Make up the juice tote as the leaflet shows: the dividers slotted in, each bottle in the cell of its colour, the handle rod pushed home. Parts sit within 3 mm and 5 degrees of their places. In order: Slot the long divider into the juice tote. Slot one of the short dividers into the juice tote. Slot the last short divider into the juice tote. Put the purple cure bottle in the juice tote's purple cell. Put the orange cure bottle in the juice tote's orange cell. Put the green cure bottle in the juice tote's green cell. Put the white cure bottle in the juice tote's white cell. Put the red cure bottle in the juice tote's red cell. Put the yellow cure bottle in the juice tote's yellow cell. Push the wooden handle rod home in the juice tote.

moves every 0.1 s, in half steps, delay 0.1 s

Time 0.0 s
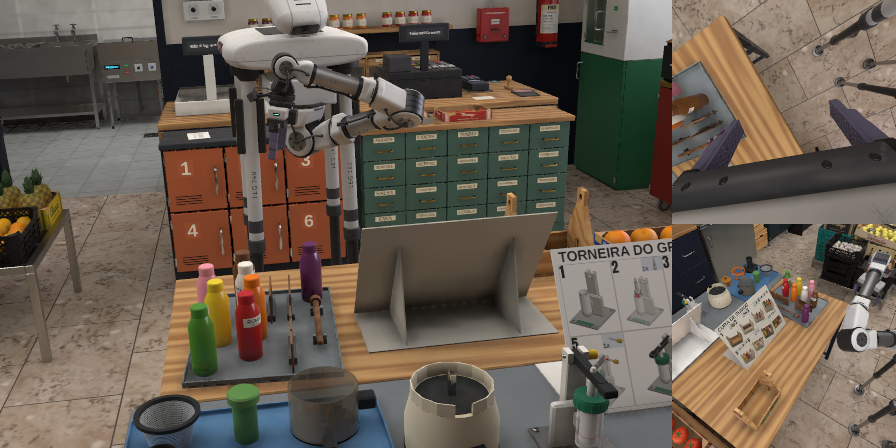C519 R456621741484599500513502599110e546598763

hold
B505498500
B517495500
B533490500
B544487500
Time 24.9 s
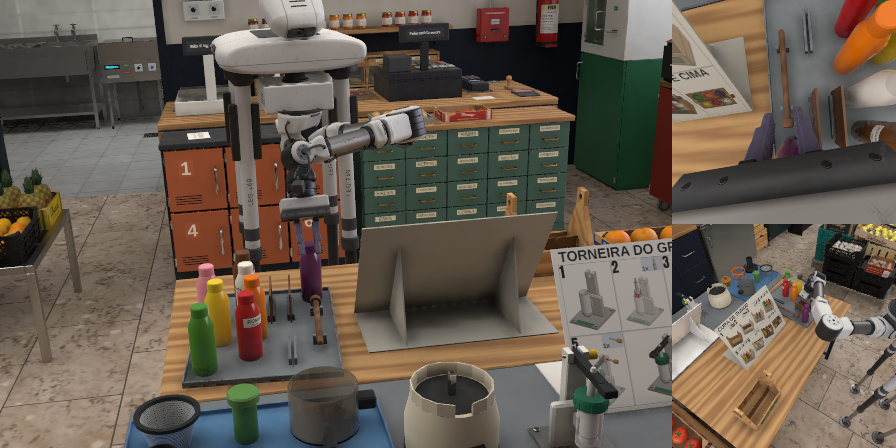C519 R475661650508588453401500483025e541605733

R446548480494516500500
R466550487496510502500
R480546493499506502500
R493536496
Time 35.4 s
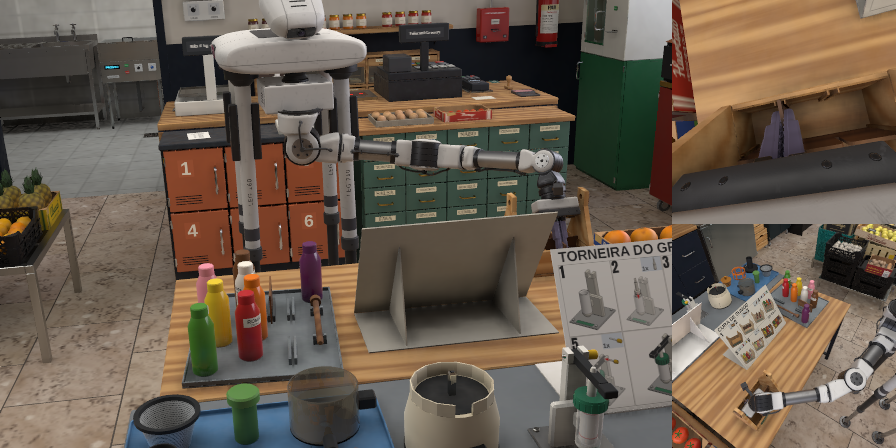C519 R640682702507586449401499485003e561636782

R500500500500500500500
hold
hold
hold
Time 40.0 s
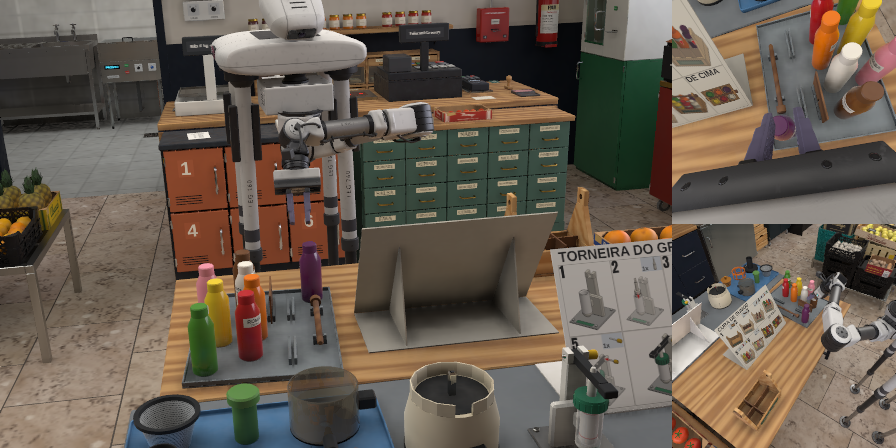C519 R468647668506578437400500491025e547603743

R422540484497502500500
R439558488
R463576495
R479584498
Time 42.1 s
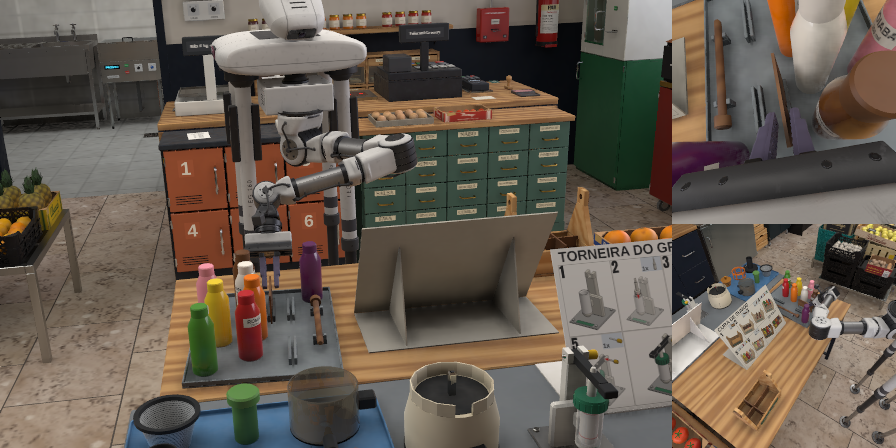C519 R455682657505577436400500492017e536620724

R501502498
hold
R500500500500500500483
hold
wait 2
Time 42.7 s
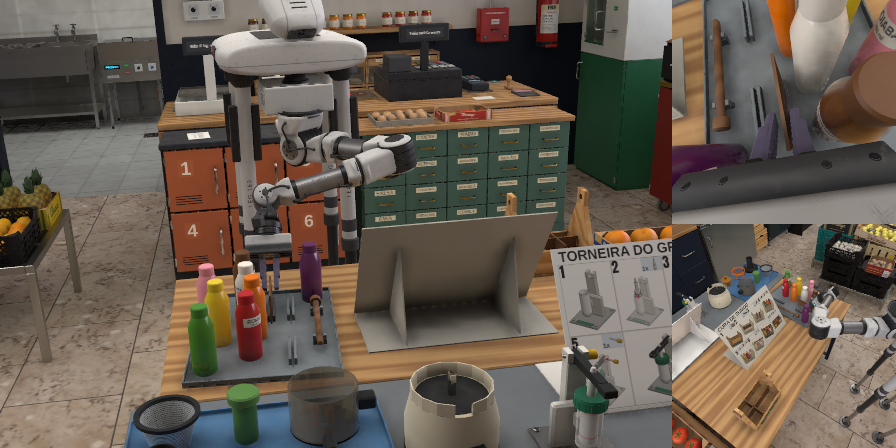C519 R455683657505577436400500492015e536620724

hold
hold
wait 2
R500490500
R500478500
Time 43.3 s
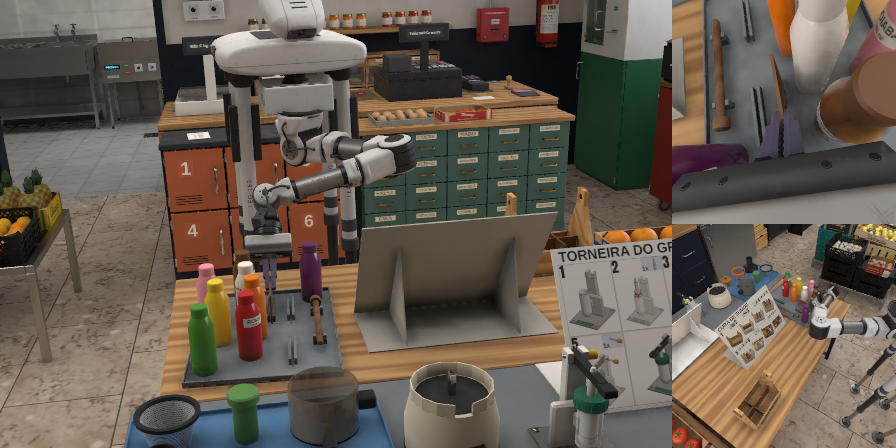C519 R455683657505577436400500491003e536620724

R500460500
R500444500
R501422498e499450510
R503406500
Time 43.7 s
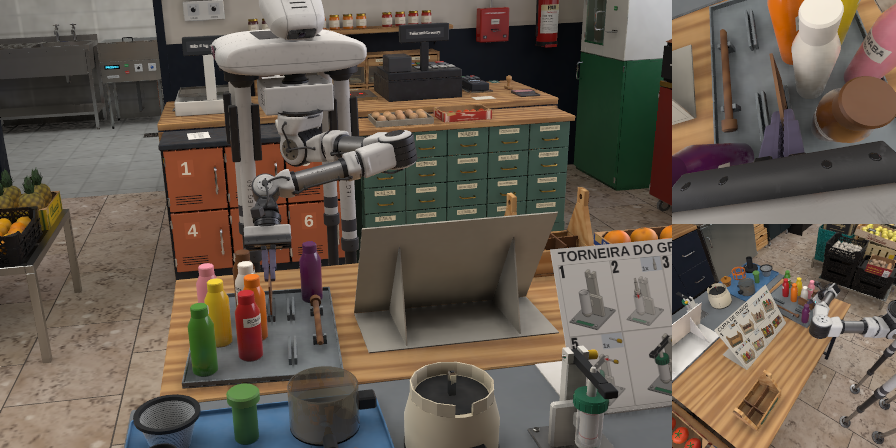C519 R455673657505577436400500492003e536614725

R506396502
R515398504
R531410510
R547426516
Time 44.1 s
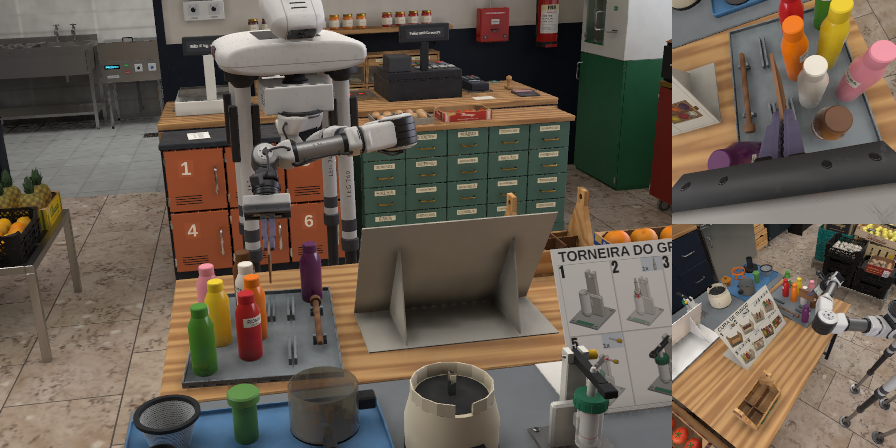C519 R457653658505577436400500492003e538603731

R567444523501498498500
R585458527
R599472531
R608482534502498501500
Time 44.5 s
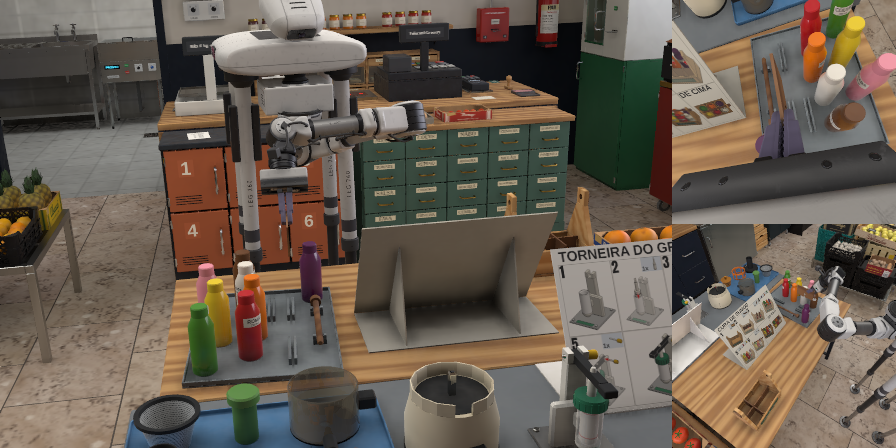C519 R472642663506577436400500491003e548602747

R612486535
R611484536503498500500
R611484536
R611484536503498500500
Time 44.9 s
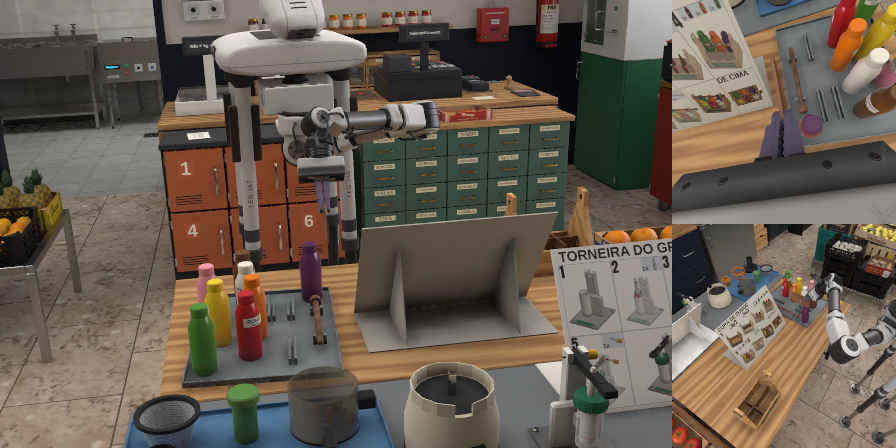C519 R494638671506578437400500490003e558607770

R611486536
R611486536
R611484536503498500500
R612484535
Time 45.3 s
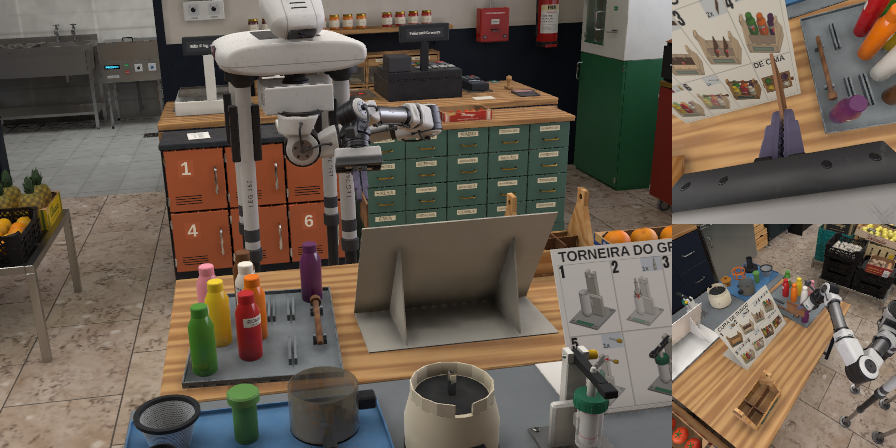C519 R517635679506578438401500490003e560614790

R612484535
R612486537503498500500
R612484537
R611484536
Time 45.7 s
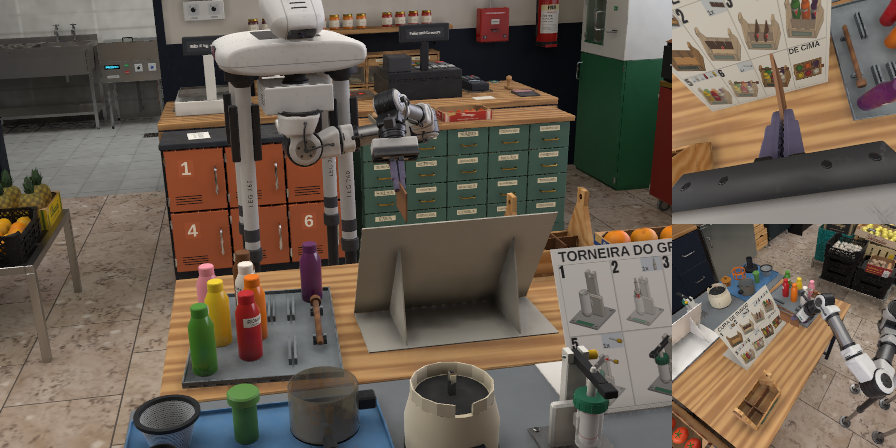C519 R540632686506579440401499489003e560619804

R612484535
R612484535503498500500
R611484536
R611484536
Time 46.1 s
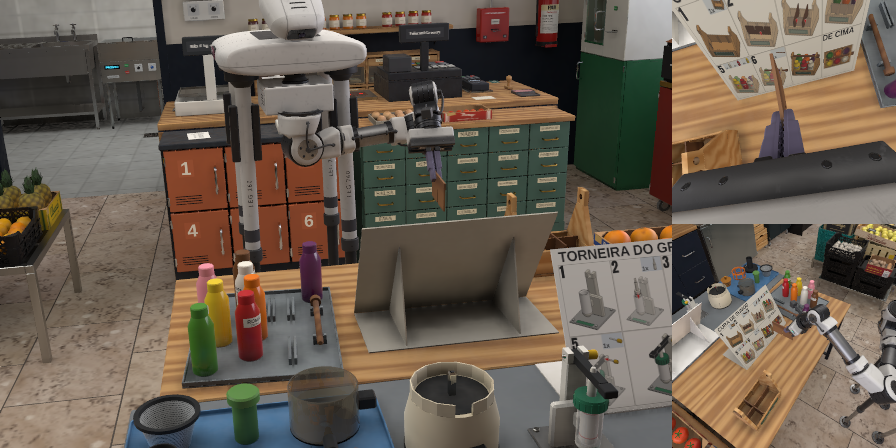C519 R563628694506580440401499488003e558621810

R612484537501496498500
R612484537
R611484536503498500500
R612486535
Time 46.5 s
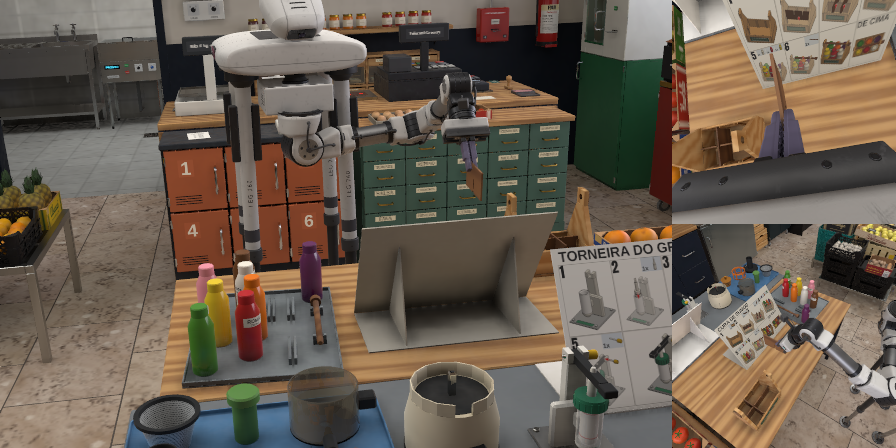C519 R586625702507580441401499487003e558621812

R611486533503498500500
R609488535
R599498531
R586512528501498498500
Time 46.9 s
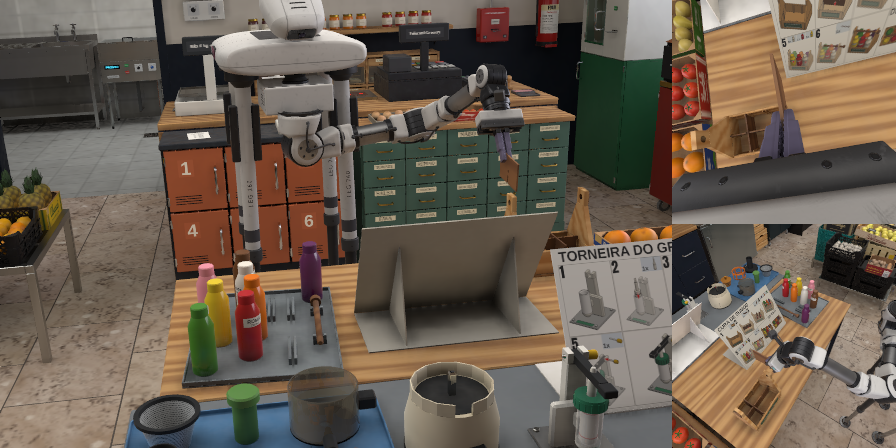C519 R608622709507581442401499487003e559618807

R568534521
R552556515
R533582510
R517598504
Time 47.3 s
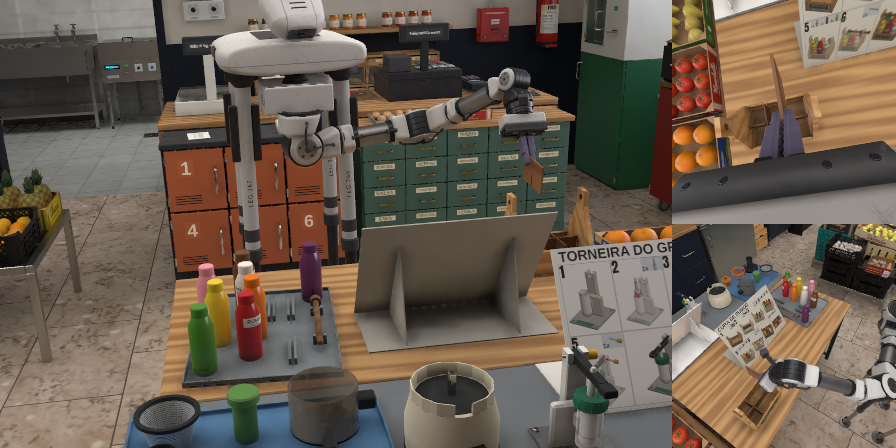C519 R621631714508581442401499486003e559623806

R504604501e497570513
R500602500e495568512
R500588500
R502570501
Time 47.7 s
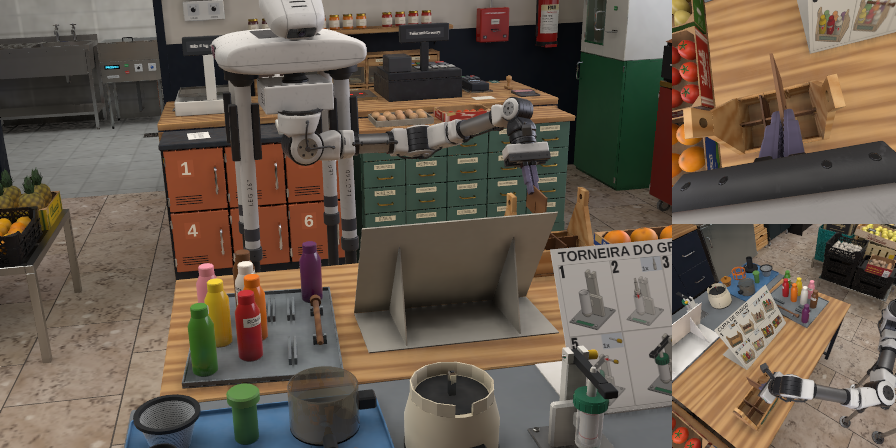C519 R623652714508581442401500486003e558636809

R500544500
R498530499
R500516500
hold
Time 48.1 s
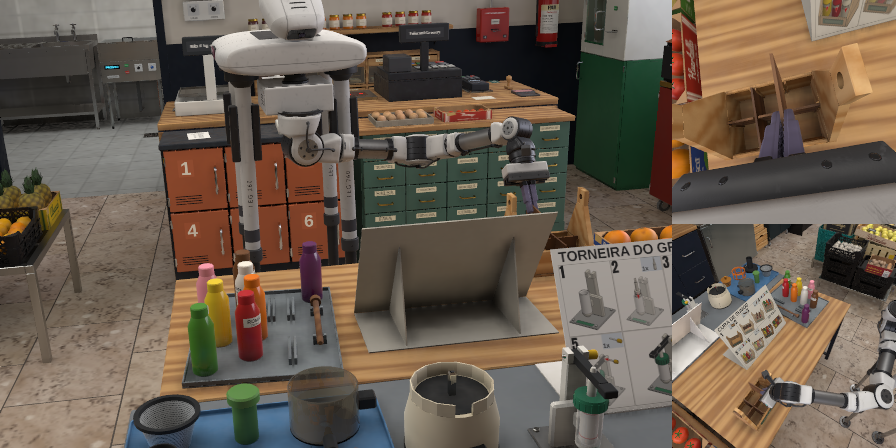C519 R623661714508581442401500486003e558640809

hold
hold
R498504499
R498510499
R498516499
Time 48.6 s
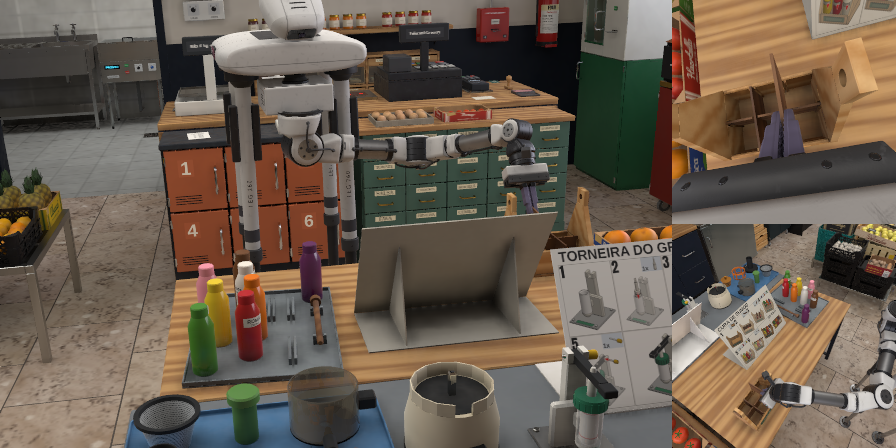C519 R623662714508581442401500486003e558640809

R500520500
R500518497
R500514497497500500500
R501510498496500499500
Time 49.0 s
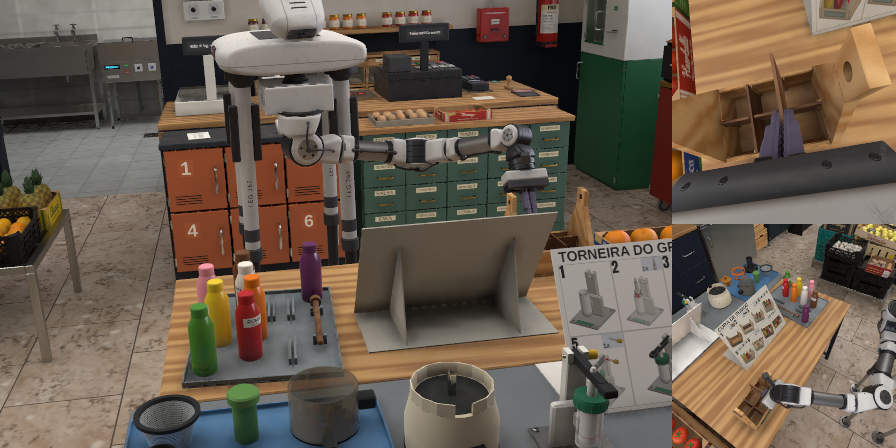C519 R623665713508581442401499486003e557642809

R500510503491500498500
R499512504488500498500
R499516504487500500500
R500520503
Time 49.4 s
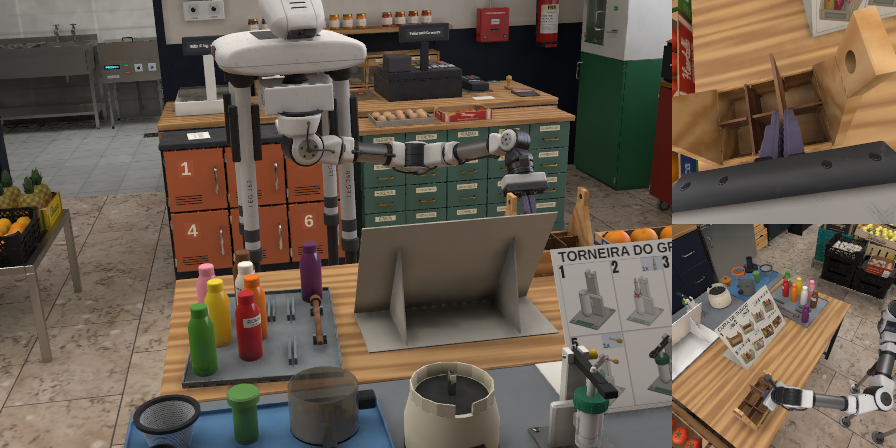C519 R623667714509577437401500485003e555647812

R500524503
R499526502
R500530500
R500536500
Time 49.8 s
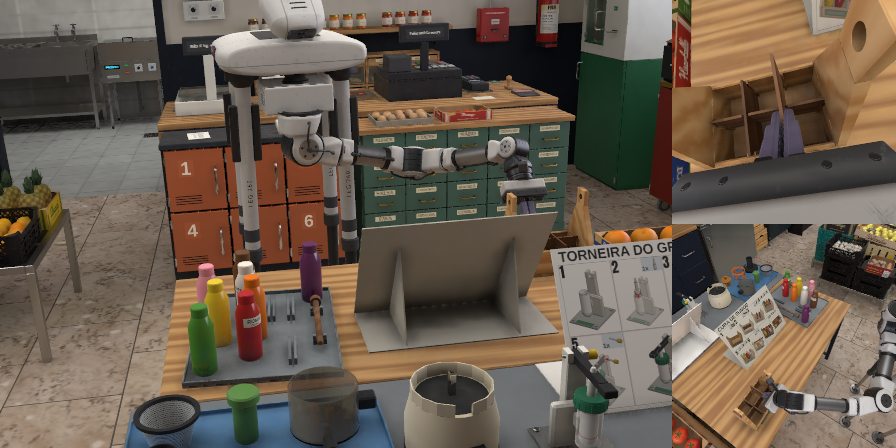C519 R623672715509576435401499485003e554651813

R500540500
R500536500
R500528500
R500516500
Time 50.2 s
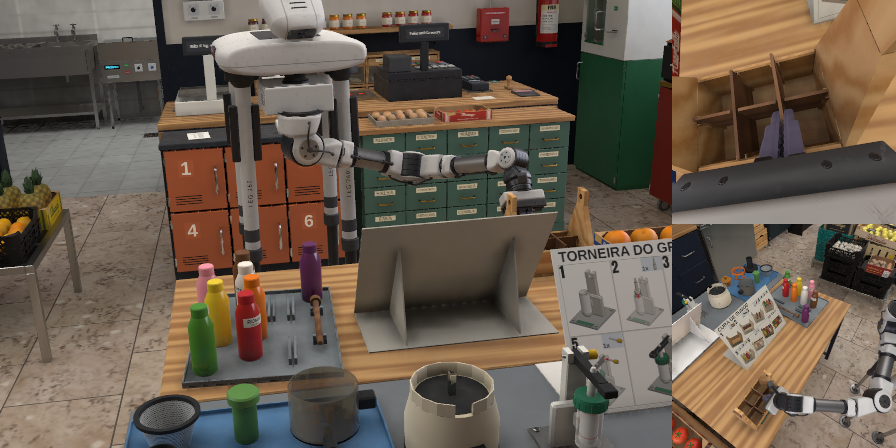C519 R623680714509576435401499486003e553654813

hold
hold
hold
R500500500498500499515
R500500500498500499513
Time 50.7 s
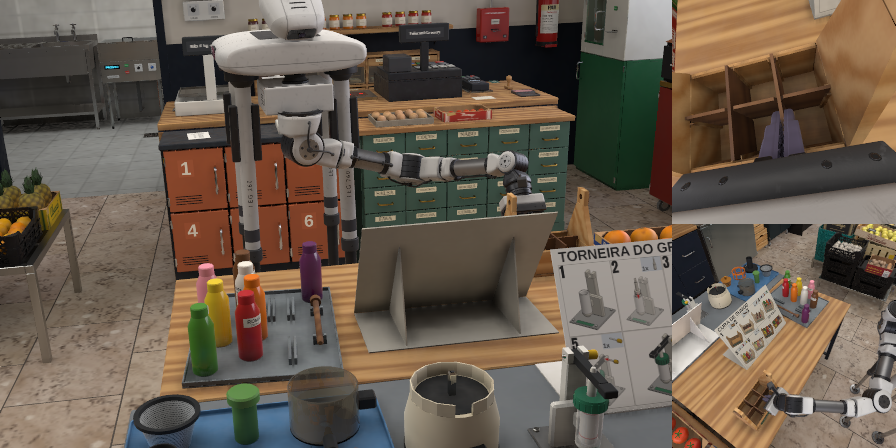C519 R623681714509576435401499486003e553655813

hold
hold
hold
hold
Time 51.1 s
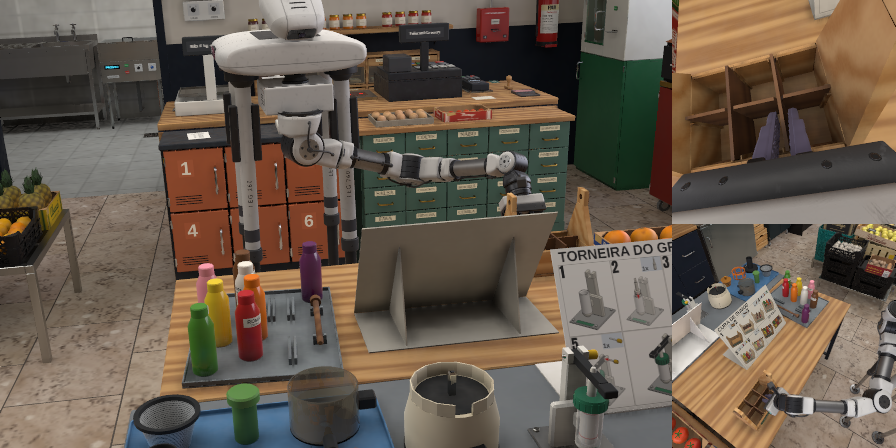C519 R623681715509576435401500486016e553655813

hold
hold
hold
hold
R500492506
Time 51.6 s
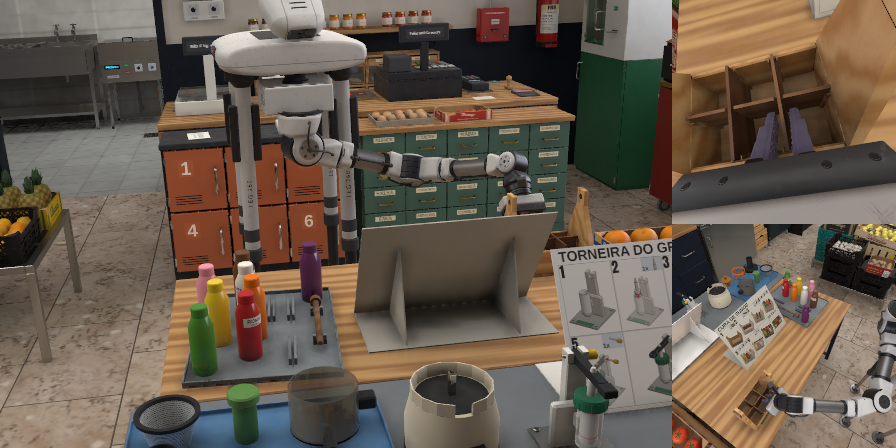C519 R623681715509576435401500485016e553655813

R500484513
R495470525
R490460533
R480450536
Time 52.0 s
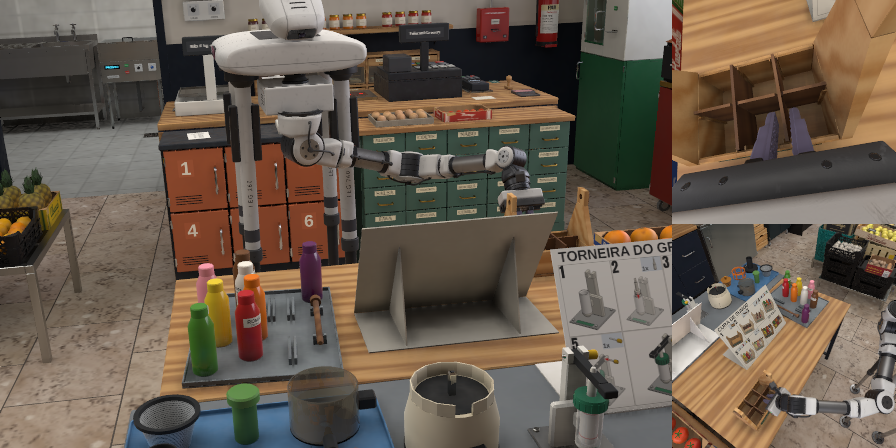C519 R622676719509576435401500485016e552653817

R469448531502500501503
R451450521504500501500
R435456508504498501506
R417466493506498500500
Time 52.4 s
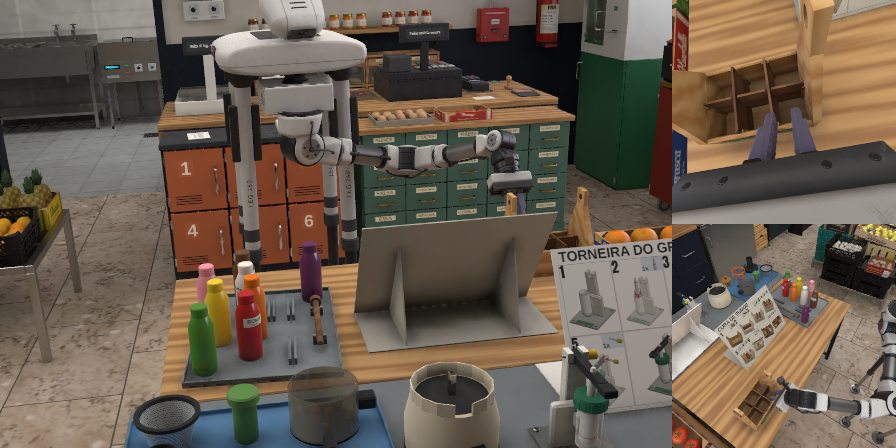C519 R612666723510577437401500485022e550650824

R404476477507498501503
R395482466507500504500
R392486461507500504504
R390488459509498502500
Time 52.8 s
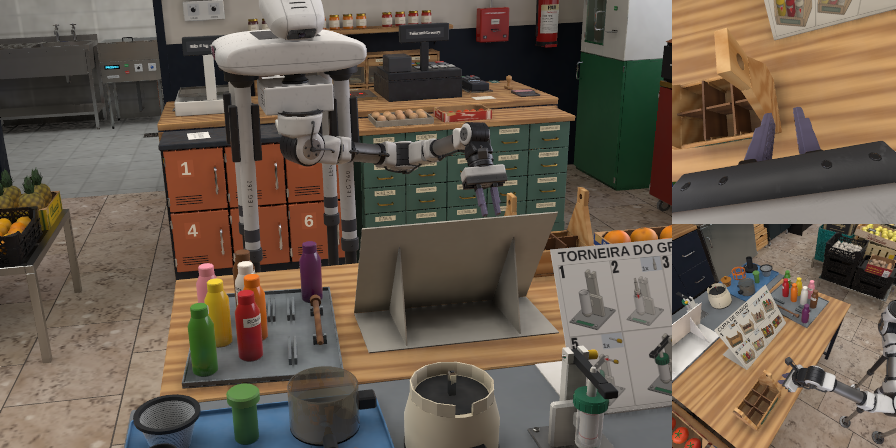C519 R592662717510580441401500483029e549647827

R390488459507498501503
R390486459506498502500
R390486459507500504503
R387486460509500502500
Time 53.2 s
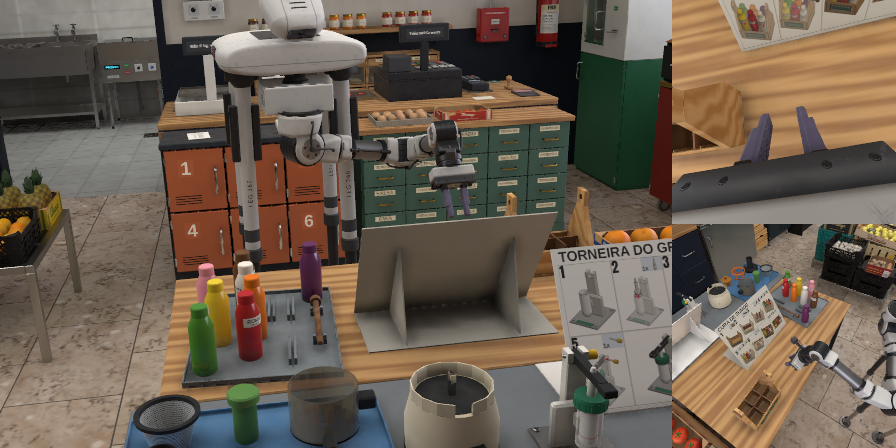C519 R569659709510583446402500482035e552642824

R387488460509498502504e525472448
R390488459509498502500
R392486461506498502503
R390486459506498502500
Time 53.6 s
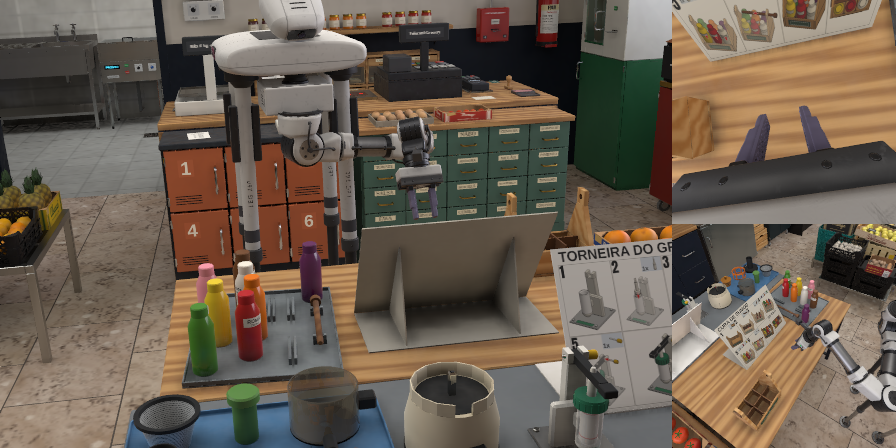C519 R546656700510587451402500480042e557636812

R390486459509498502503
R390486459509500502500
R390486459509500502504
R390486459506498502500
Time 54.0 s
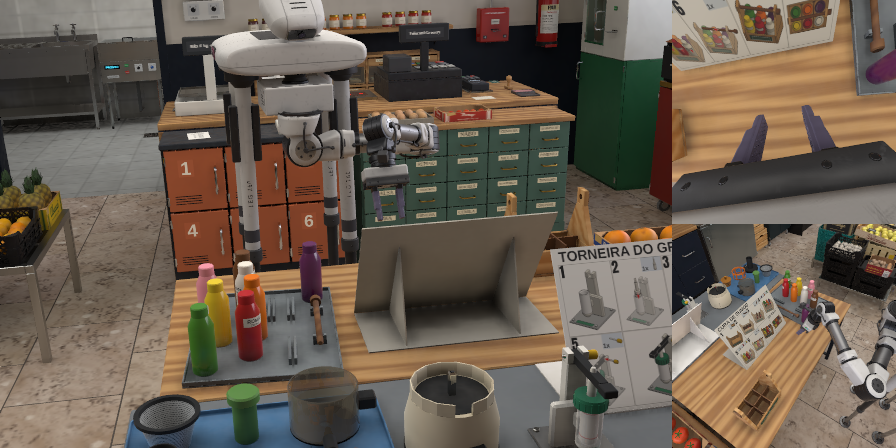C519 R524653692509590456402500479049e561626793

R389486461506498502503
R389486461507498504500
R392488461509498502503
R395490461507498501500
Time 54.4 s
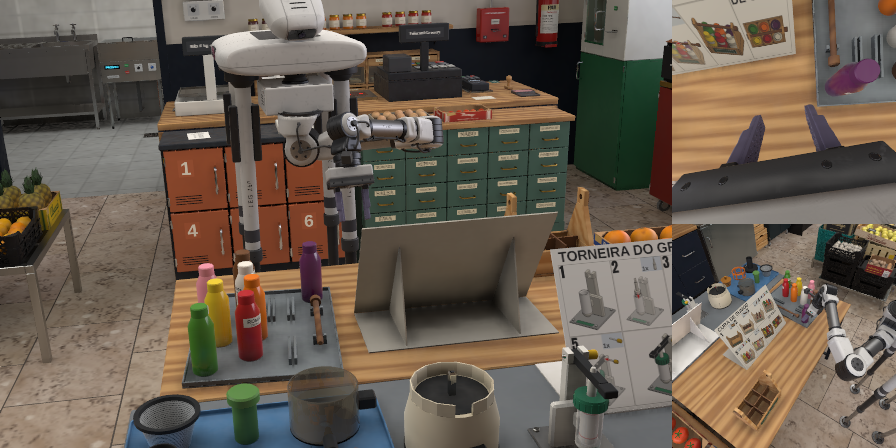C519 R501651683509592462403500477055e559616768

R400496460506498502500
R412504462506500502500
R428512465506500502503
R448518472
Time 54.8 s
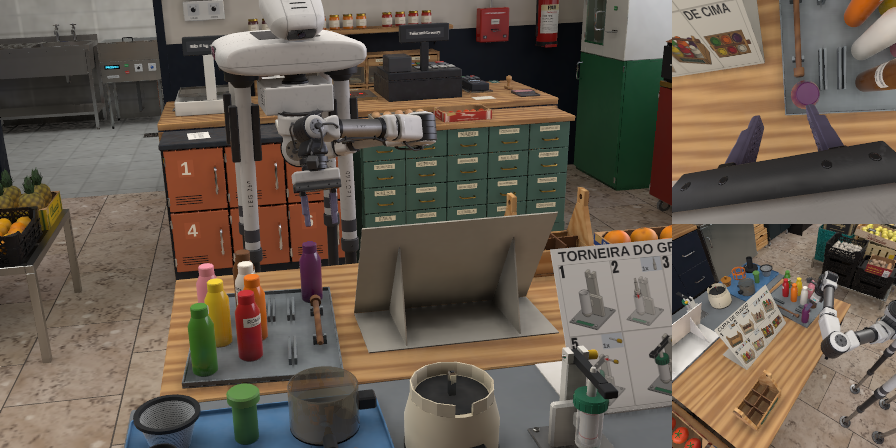C519 R483651676508594466403500476058e551610747

R467520477
R483520486500500500500
R493518489
R500512494
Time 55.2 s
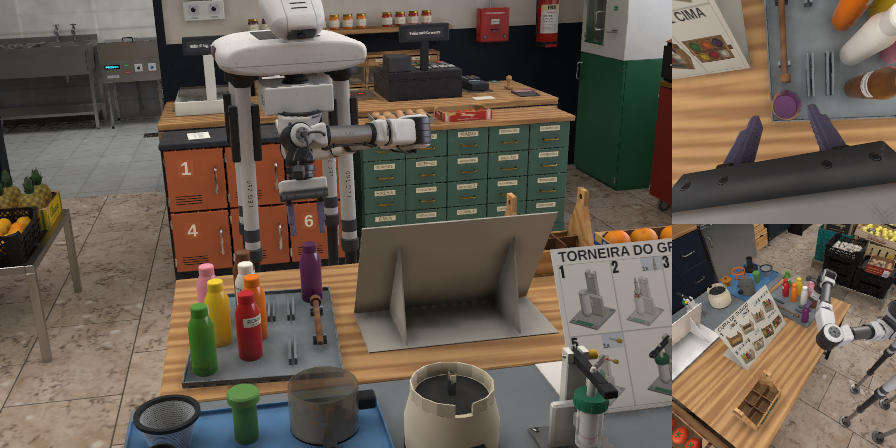C519 R478655672508594467403500476058e548611741

hold
hold
hold
R500506497500500500503
R501516496500500500493
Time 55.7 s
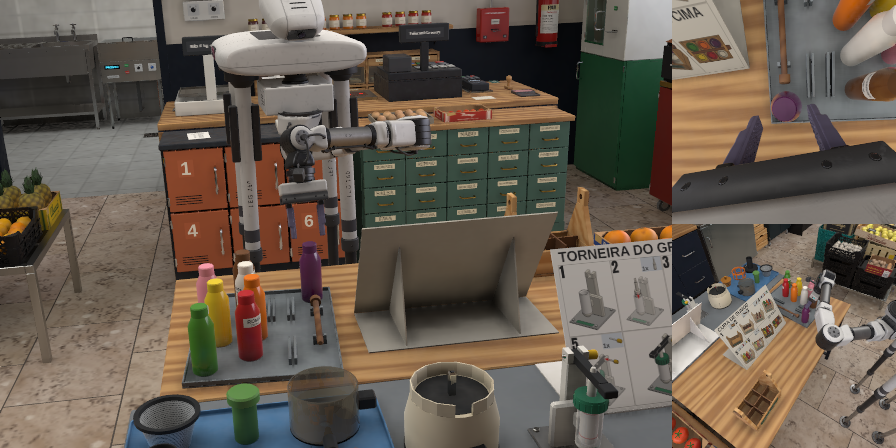C519 R478656671508594467403500476058e548611741

R502526491
R502532488502500501489
R501528490
R501522493
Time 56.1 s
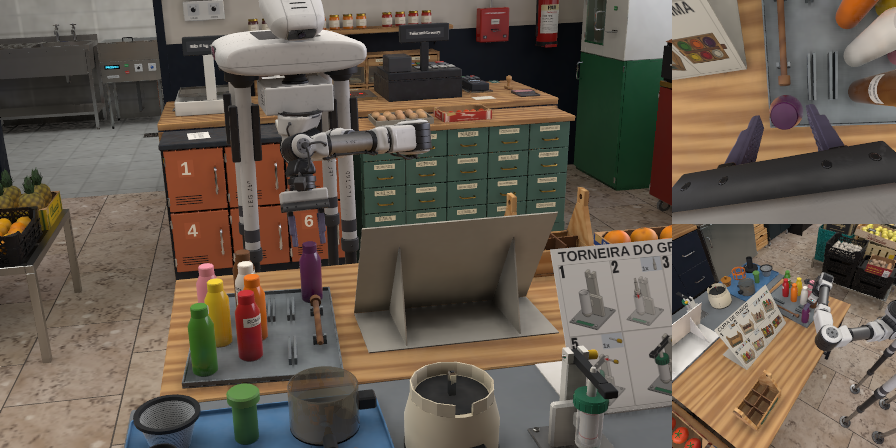C519 R479662669508594467403500476047e548614740

hold
R501504498
hold
R500500500500500500460
R500500500500500500460
R500500500500500500460
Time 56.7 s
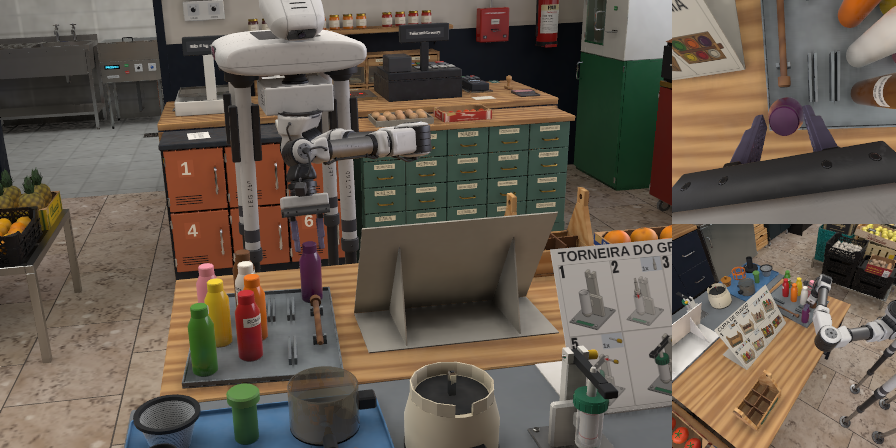C519 R479663669508594467403500476047e548615740

hold
R500500500500500500460
hold
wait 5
R500492500
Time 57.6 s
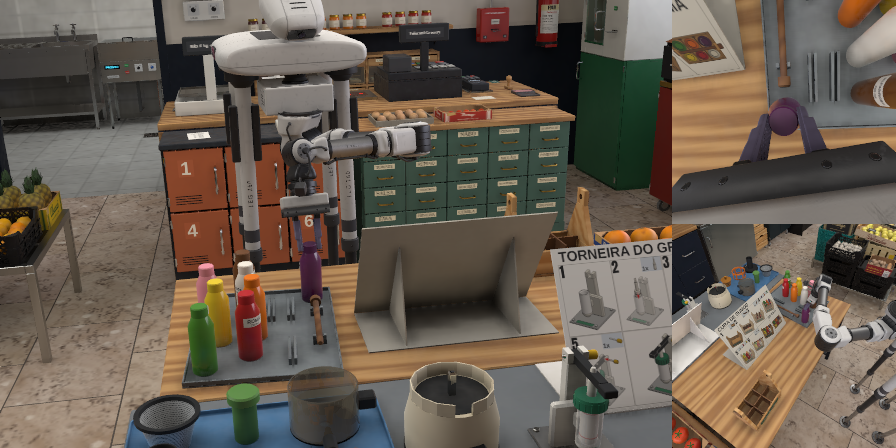C519 R479663669508594467403500476033e548615740

R500480500
R504464501
R510452503500498500500e502484507
R525440505500494500500
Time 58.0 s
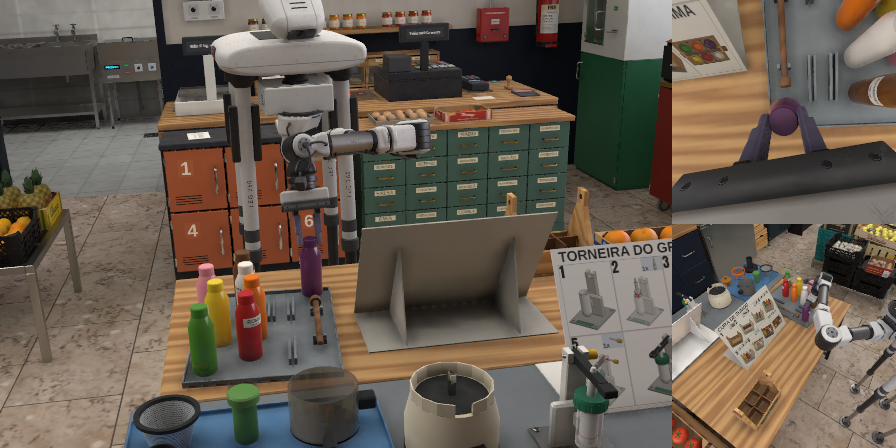C519 R480657669508594468403500476033e548612741

R538436508500492500500
R555436512498490499500
R572440517498488499500
R591446519500484500500
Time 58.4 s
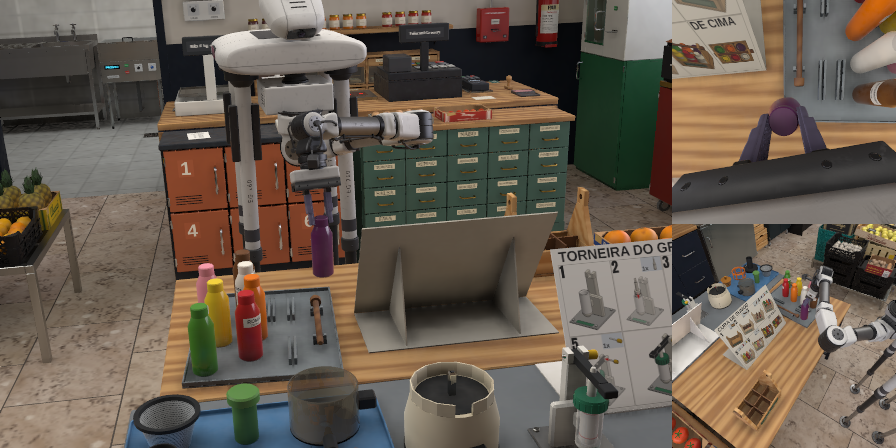C519 R490645672510594468405500469033e551607749

R603456521500480500500
R608460524500480500500
R610462525498480499500e523504569
R610462525500480500500e518502565
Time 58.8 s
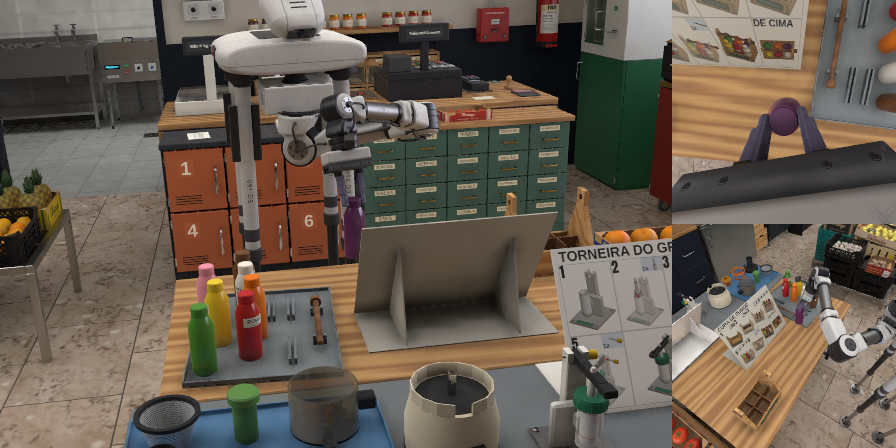C519 R512636677514594470410500456033e556606764

R611464523500480500500e514500561
R611462523500480500500
R610462525498480499500e504476561
R610462525498478499500e497458563
